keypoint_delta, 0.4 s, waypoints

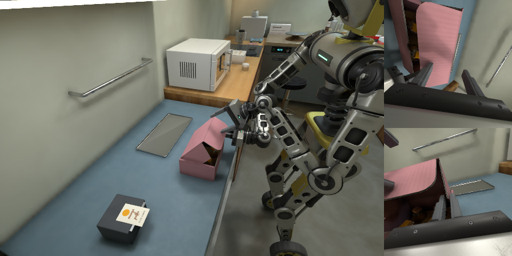R 116 536 716, -95 0 31, 31 1 95, 12. L 104 434 641, -71 62 35, -55 -79 27, 71. Base. Camera 651, -1 58 81, 100 2 0

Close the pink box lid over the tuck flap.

R531485517498526475491525477 L500500500497497501502504499 B500500500
